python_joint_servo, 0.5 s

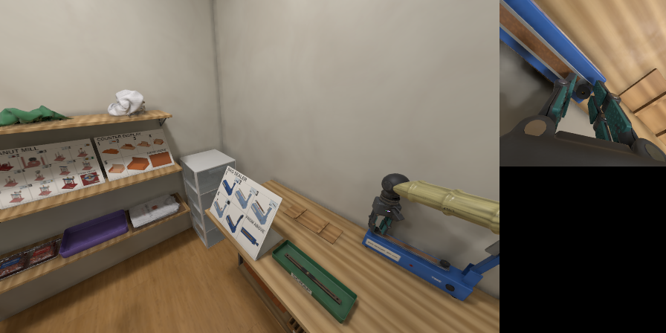R joints 101 31 69 76 101 77 -147, 913 -179 109, 4 -2 -100, -15 99 -3, 32. Torso joints 606. Camera 130 45 687, 78 45 -43, 50 -87 0
arm.servo_j([1.771, 0.540, 1.200, 1.321, 1.765, 1.344, -2.562])
arm.gripper.move(0.032)
torso.move(0.606)

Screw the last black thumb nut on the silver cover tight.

arm.servo_j([1.826, 0.514, 1.096, 1.315, 1.843, 1.294, -2.192])
arm.gripper.move(0.015)
